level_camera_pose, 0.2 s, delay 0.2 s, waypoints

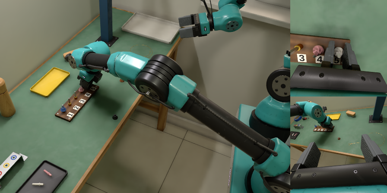R 186 671 1088, -96 28 3, 7 11 99, 94. L -198 899 985, -30 94 15, 47 1 89, 21. Camera 931, 4 70 71, 100 -6 0
R547668522404528503507511599094 L450725496470594515547501589021

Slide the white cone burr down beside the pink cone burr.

L450725496469594515546501589031
